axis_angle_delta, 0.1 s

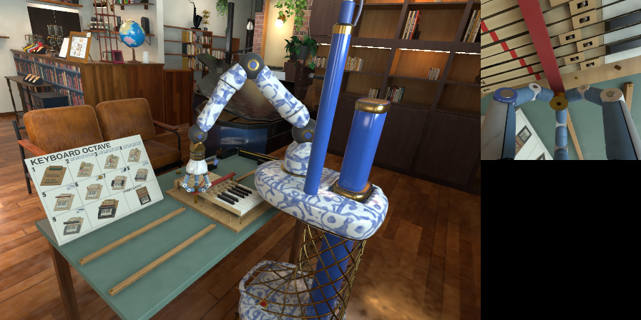R 371 305 77, 1 0 -100, -71 70 -1, 20, tips 0 -20 131, 14 7 132, -15 9 132. Base. Camera -363 1015 650, 54 -75 -38, -79 -61 8

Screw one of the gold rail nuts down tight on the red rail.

position: 0.0 0.2 0.1; rotation: 0.01 0.01 -1.00 29.5; gripper: 0.5; thumb: 0.0 0.7 -0.4; index: -1.2 -0.5 -0.8; middle: 1.0 -0.7 -0.7
base: 0.0 0.0 0.0
